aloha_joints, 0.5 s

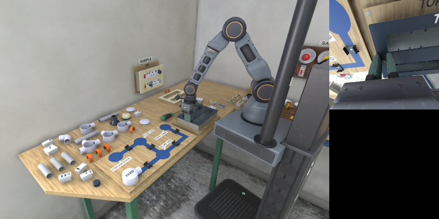R joints -33 28 128 0 24 -158, 354 193 69, 1 0 -100, 19 -98 0, 16. Torso joints 577. Base. Camera -288 922 626, 68 -57 -46, -65 -76 0
[-0.580, 0.494, 2.228, -0.002, 0.412, -2.753, 0.17, 0.577, 0.000, 0.000, 0.000]

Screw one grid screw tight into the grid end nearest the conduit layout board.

[-0.581, 0.494, 2.228, -0.002, 0.411, -2.842, 0.00, 0.577, 0.000, 0.000, 0.000]
